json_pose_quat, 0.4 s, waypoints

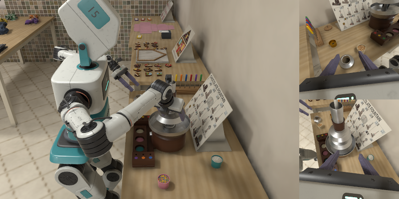R 457 -150 284, 26 54 -80, 90 -44 0, 80. L 258 431 120, 70 -32 -64, -41 -91 1, 78. Base. Camera 336 -1056 910, 1 86 -51, 100 -2 0
{"right": {"position": [0.457, -0.150, 0.284], "rotation": [0.167, -0.807, -0.500, -0.267], "gripper": 0.080}, "left": {"position": [0.258, 0.431, 0.120], "rotation": [0.094, 0.885, -0.189, 0.415], "gripper": 0.078}, "base": [0.000, 0.000, 0.000]}

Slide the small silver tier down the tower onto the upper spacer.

{"right": {"position": [0.456, -0.190, 0.252], "rotation": [0.129, -0.836, -0.483, -0.226]}, "left": {"position": [0.255, 0.454, 0.075], "rotation": [0.071, 0.894, -0.148, 0.416]}}
